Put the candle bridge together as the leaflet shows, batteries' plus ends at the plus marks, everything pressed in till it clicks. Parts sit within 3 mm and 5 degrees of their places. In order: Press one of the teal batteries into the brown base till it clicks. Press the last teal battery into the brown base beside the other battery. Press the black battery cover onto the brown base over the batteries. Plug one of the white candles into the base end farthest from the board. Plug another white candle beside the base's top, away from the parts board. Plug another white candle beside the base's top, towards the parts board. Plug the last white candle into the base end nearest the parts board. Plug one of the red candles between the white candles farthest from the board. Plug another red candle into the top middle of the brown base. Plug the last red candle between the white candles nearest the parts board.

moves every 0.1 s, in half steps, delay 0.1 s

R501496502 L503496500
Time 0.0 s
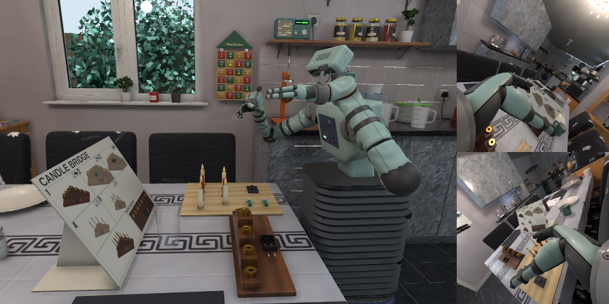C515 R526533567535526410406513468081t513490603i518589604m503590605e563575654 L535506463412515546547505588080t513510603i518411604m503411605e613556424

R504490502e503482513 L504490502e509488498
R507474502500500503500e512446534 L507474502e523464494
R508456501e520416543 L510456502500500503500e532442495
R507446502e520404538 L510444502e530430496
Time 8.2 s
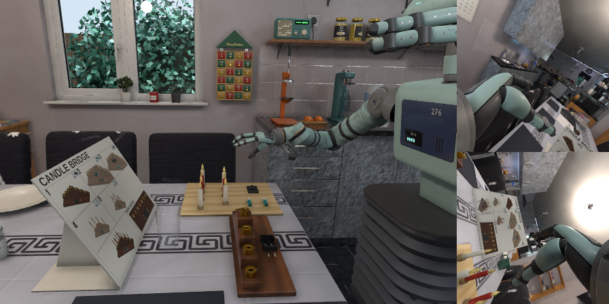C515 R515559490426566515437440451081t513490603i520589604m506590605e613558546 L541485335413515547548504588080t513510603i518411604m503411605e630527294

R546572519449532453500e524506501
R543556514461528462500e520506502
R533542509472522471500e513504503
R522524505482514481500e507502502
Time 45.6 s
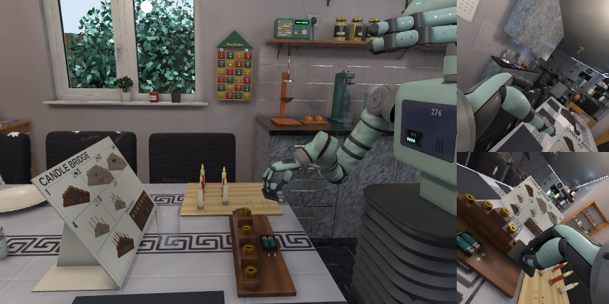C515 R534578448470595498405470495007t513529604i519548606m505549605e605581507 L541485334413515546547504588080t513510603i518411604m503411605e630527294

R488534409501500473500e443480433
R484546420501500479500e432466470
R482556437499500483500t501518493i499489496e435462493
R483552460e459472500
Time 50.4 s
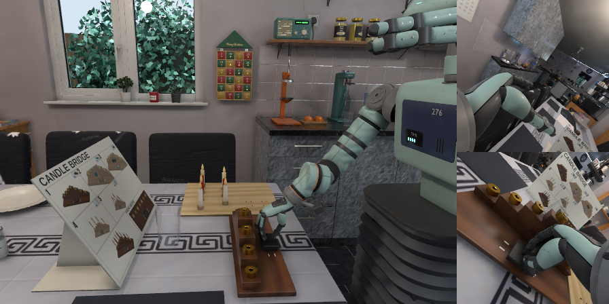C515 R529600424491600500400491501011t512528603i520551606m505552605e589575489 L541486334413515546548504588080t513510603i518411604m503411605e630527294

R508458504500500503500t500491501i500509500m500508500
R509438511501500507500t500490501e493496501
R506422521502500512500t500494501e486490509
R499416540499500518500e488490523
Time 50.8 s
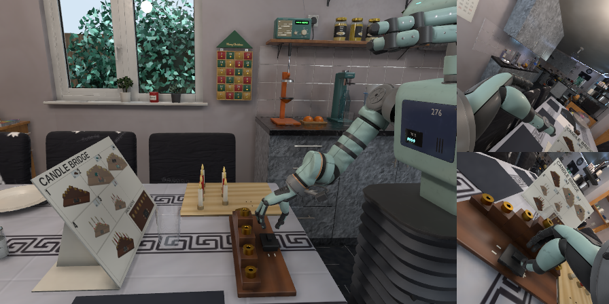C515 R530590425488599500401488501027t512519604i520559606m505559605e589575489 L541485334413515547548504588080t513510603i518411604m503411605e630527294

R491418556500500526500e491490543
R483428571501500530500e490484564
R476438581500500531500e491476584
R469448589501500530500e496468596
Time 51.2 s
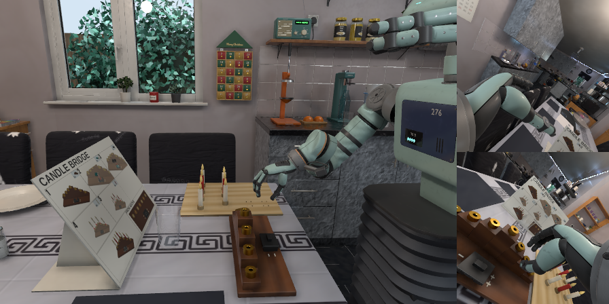C515 R526573438469595500405469501029t512519604i520560606m505560605e587573498 L541485334413515547548504588080t513510603i518411604m503411605e630527294

R463456591501500527500e500462598
R459464592501500520500e504456594
R457472594500500510500e509452588
R455480593e511446581
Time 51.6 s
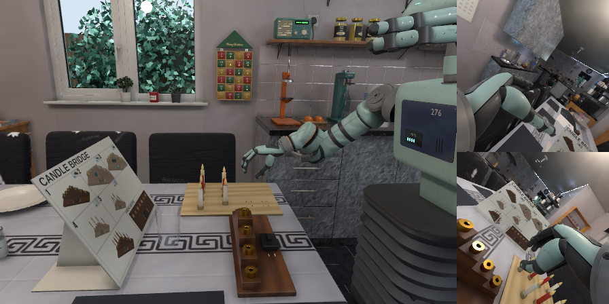C515 R517564458453588500412453500029t512519604i520560606m505560605e587565519 L541485334413515547548504588080t513510603i518411604m503411605e630527294

R450490594500500497500e512446572
R450504594499500493500e513450561
R453518592500500490500e515456550
R459536582500500490500
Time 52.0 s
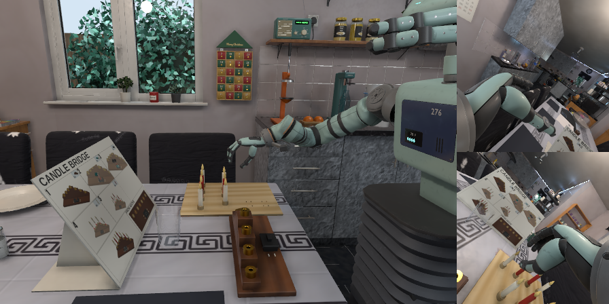C515 R506564478456590500410456500029t512519604i520560606m505560605e590553535 L541485334413515547548504588080t513510603i518411604m503411605e630527294

R464552570501500492500
R475554549
R487546529
R497530513
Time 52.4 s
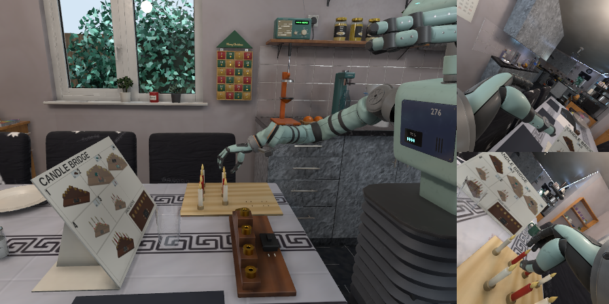C515 R499575491460592500408460500029t512519604i520560606m505560605e593550541 L541485335413515546548504588080t513510603i518411604m503411605e630527294

R501516504
R503506500
R502502499
R502500499
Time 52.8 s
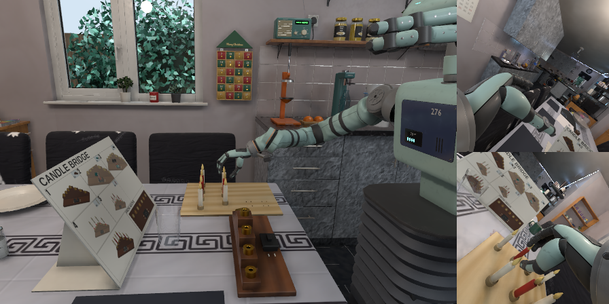C515 R499579492460592500408460500029t512519604i520560606m505560605e595551541 L541485335413515546548504588080t513510603i518411604m503411605e630527294

R503500500
hold
hold
hold
R503510500
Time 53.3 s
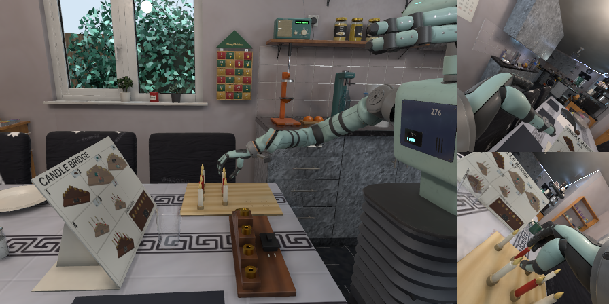C515 R499579492460592500408460500029t512519604i520560606m505560605e595552541 L541485335413515546548504588080t513510603i518411604m503411605e630527294

R503526500
R503544500
R502552499
R502550499e504518489
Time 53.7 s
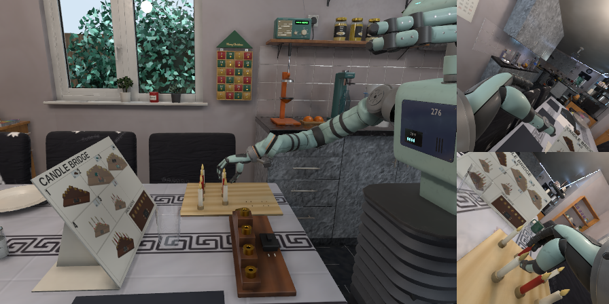C515 R499585492460592500408460500029t512519604i520560606m505560605e596555539 L541485335413515546548504588080t513510603i518411604m503411605e630527294

R504540499
R504530499
R503520500
R501510502
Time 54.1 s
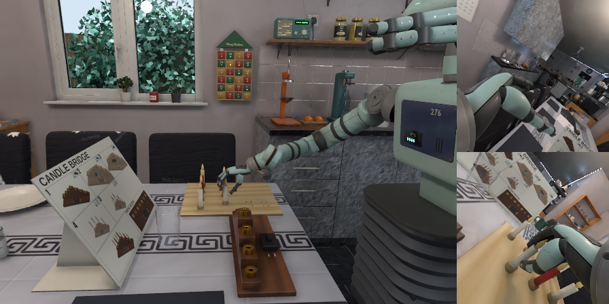C515 R499595492460592500408460500029t512519604i520560606m505560605e597558537 L541485335413515546548504588080t513510603i518411604m503411605e630527294

hold
hold
Rt500503501i500496500m500497500
Rt500508501i500490500m500491500
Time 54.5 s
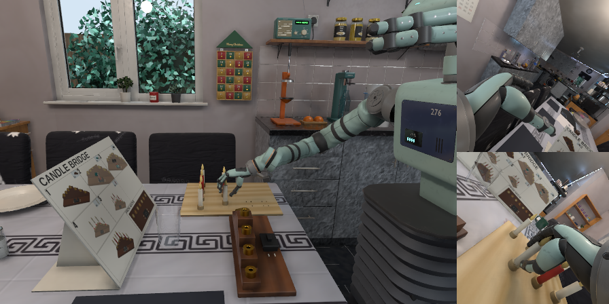C515 R499597492460592500408460500029t512519604i520560606m505560605e598559537 L541485335413515546548504588080t513510603i518411604m503411605e630527294

Rt500508500i500492500m500493500
Rt501506499i500496499m500497499
Ri500496500m500498500
Rt500501500i500497500m500497500
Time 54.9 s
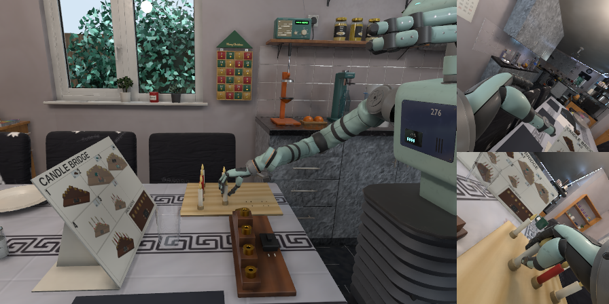C515 R499597492460592500408460500014t513526604i520552605m505553605e598559537 L541485335413515546548504588080t513510603i518411604m503411605e630527294

Rt500504499i500497499m500497499
Rt500506499i500497499
R503496500t501508498m500498499
R503488500i499497499
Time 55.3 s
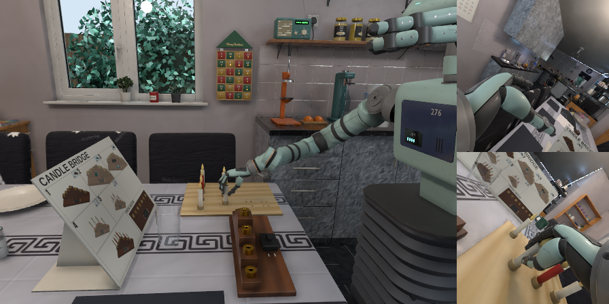C515 R499597492460592500408460500012t512526604i520550605m505551605e598559537 L541485335413515546548504588080t513510603i518411604m503411605e630527294

R501480502t501508498i499495499m500496499
R500474500
R502472499t501508498
R503480500t501509497i499495498
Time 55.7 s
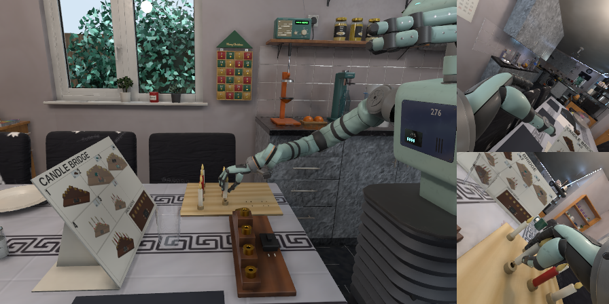C515 R499593492460592500408460500011t513527604i520550606m505551605e597558538 L541485335413515546548504588080t513510603i518411604m503411605e630527294

R501488502
hold
hold
Rt501510497m500496498
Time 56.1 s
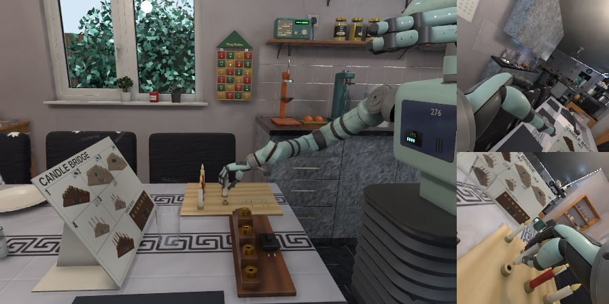C515 R499591492460592500408460500010t513527604i520550605m505551605e597557538 L541485335413515546548504588080t513510603i518411604m503411605e630527294

hold
R503494500i499495498
R503482497
R502466490
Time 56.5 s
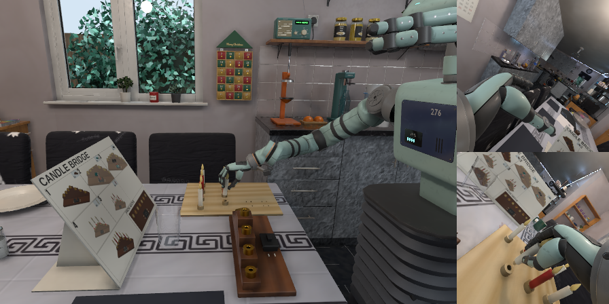C515 R499590492460592500408460500010t513527604i520549605m506550605e597557538 L541485335413515546548504588080t513510603i518411604m503411605e630527294

R504446473500498500500
R509432454500496503500t501511497e474486493
R511432434499494506500
R511438419499494506500
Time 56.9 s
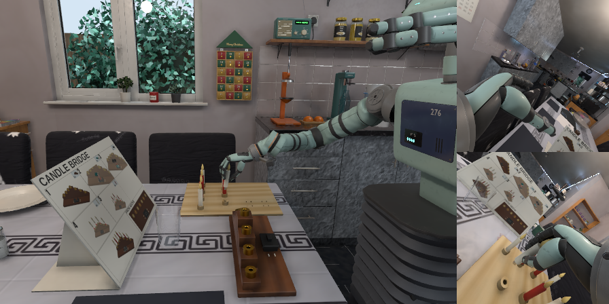C515 R500579484459591500409459498010t513527604i520549605m506550605e594555538 L541485335413515546548504588080t513510603i518411604m503411605e630527294

R514448409499492506500i499494499
R517460404501492507500
R518468401501492507500e464516439
R515472401499492506500e464510436
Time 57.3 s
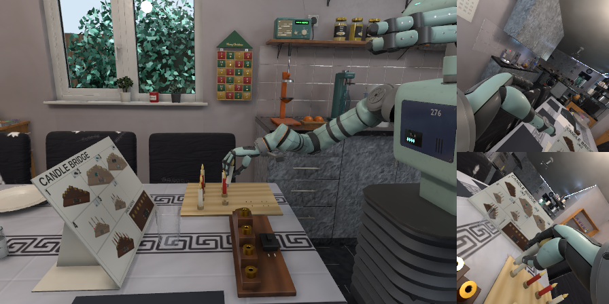C515 R503569464455589498411455493010t512528604i520549606m506551605e586558528 L541485334413515546547504588080t513510603i518411604m503411605e630527294

R516478399500490503500e466512430
R516484399500490500500e468510426
R516486399499490498500e468506423
R515488398500490497500e471500420
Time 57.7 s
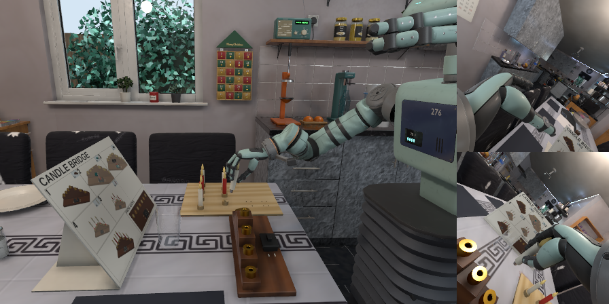C515 R506565441454589495412454487010t512528604i520549606m506551605e579560513 L541485334413515546547504588080t513510603i518411604m503411605e630527294

R515494398502490493500e473496416
R516498399501490492500e475492415
R516504399502490490500e480490415
R515510401501492489500e485486415
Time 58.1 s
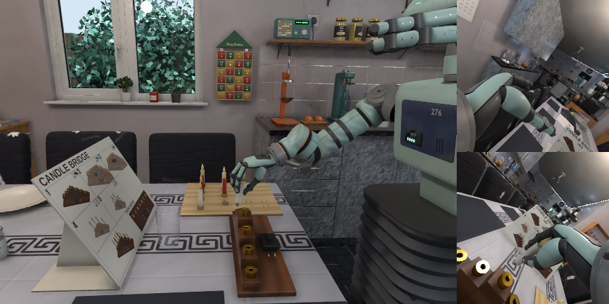C515 R509565418459591493411459480010t512528604i520549606m506551605e573560494 L541486334413515546547504588080t513510603i518411604m503411605e630527294

R516520402501492489500e493484418
R515532408502492490500e497484423
R515546421501494492500e502488436
R514556435501496494500t503511497i499494498m499496499e507494445
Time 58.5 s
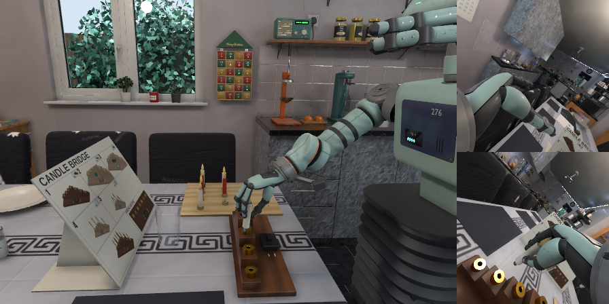C515 R512571396467594493409467474010t512528604i520549606m506551605e571557476 L541485334413515546547504588080t513510603i518411604m503411605e630527294

R510556456500496497500e509498464
R507548477e508502481
R504532492499498498500
R501516502
